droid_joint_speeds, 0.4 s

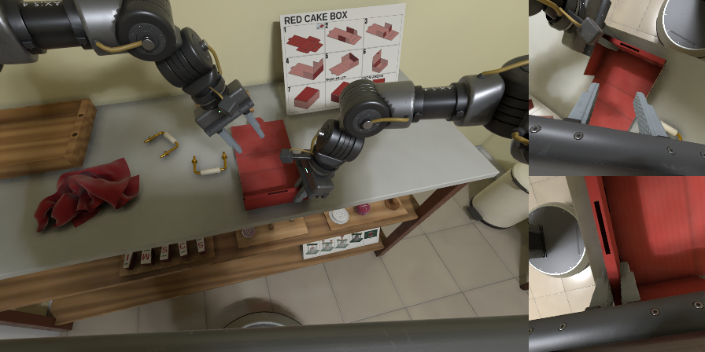R joints 86 28 -104 110 -59 -4 70, 464 -103 28, -2 31 -95, 99 16 4, 11. L joints 102 21 -100 98 -54 19 13, 519 17 181, -7 -47 -88, -34 84 -43, 50. Torso joints 742. Base. Camera 124 -2 588, 58 -2 -81, -4 -100 0

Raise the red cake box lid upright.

[-0.15, 0.17, -0.05, 0.59, 0.22, -1.14, -0.06, 0.93, 0.06, -0.09, 0.20, -0.33, -0.22, -0.06, 1.09, 0.54, 0.001, 0.000, 0.000, 0.000]
